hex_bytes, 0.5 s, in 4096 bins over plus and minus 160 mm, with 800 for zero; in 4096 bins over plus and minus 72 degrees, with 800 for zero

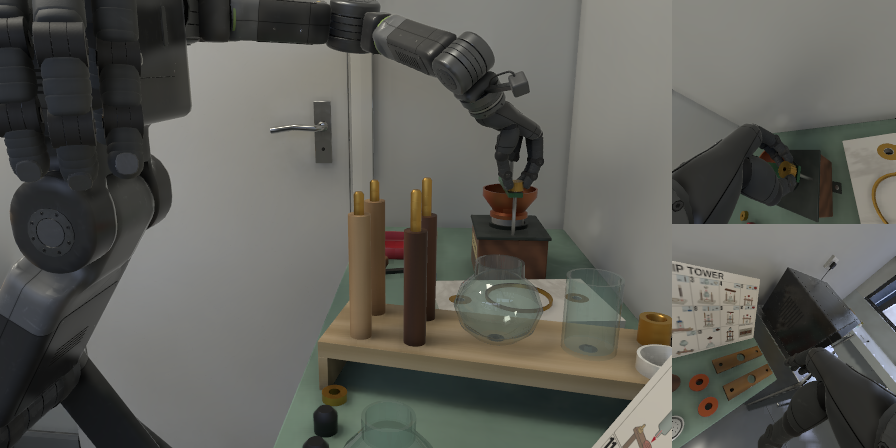R -111 28 278, 0 100 0, 36 0 -93, 96, tips 15 -12 123, 21 106 124, 4 106 125, -13 107 122, -28 104 102. L 295 190 940, 2 100 6, -90 4 -43, 15, tips 14 -32 124, 23 -61 125, 6 -63 125, -10 -43 56, -22 -42 51. Base. Camera 377, -1 26 96, 100 3 0

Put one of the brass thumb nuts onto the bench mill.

8008008008008008000008008008008008008008008008008008008008008008007E181C80E82C82DD3FFFD800800800800800800800800800800800800800800800800800800
